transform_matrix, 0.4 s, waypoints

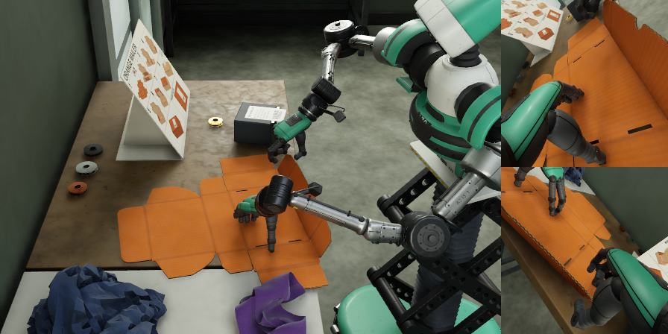R 429 -161 47, 11 3 -99, 97 20 12, 34, tips 16 13 109, 15 80 111, 6 44 75, -10 40 67, -21 39 60. L 566 73 15, 2 -3 -100, -13 99 -3, 96, tips 16 13 122, 21 -105 124, 4 -107 125, -13 -107 122, -28 -104 102. Base. Camera 918 1228 1011, -23 -80 -56, -96 27 1
right matrix: -0.202 0.973 0.114 0.429 0.979 0.201 0.027 -0.161 0.003 0.117 -0.993 0.047; gripper: 0.034; thumb: 0.016 0.013 0.109; index: 0.015 0.080 0.111; middle: 0.006 0.044 0.075; ring: -0.010 0.040 0.067; little: -0.021 0.039 0.060
left matrix: -0.992 -0.127 0.024 0.566 -0.128 0.991 -0.029 0.073 -0.020 -0.032 -0.999 0.015; gripper: 0.096; thumb: 0.016 0.013 0.122; index: 0.021 -0.105 0.124; middle: 0.004 -0.107 0.125; ring: -0.013 -0.107 0.122; little: -0.028 -0.104 0.102
base: 0.000 0.000 0.000

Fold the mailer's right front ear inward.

right matrix: -0.262 0.955 0.139 0.455 0.965 0.260 0.036 -0.164 -0.002 0.144 -0.990 0.024; thumb: 0.015 0.014 0.109; ring: -0.010 0.040 0.066
left matrix: -0.994 -0.109 0.004 0.564 -0.109 0.994 -0.020 0.073 -0.002 -0.020 -1.000 -0.002; gripper: 0.089; thumb: 0.011 0.007 0.123; index: 0.021 -0.106 0.124; middle: 0.008 -0.103 0.127
